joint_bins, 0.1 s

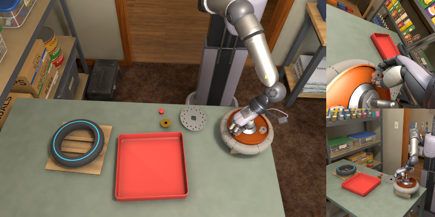R joints 119 -14 19 62 -53 -67 114, 604 -48 123, 1 0 -100, 39 -92 0, 21, tips 13 22 104, 20 55 106, 6 57 106, -8 34 55. Torso joints 830. Base. Camera 1129 -300 984, -58 -3 -81, -5 100 0

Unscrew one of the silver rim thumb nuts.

128 128 129 127 128 127 129 53 128 133 127 128 127 127 128 127 127 128 128 128 128 128 128 128
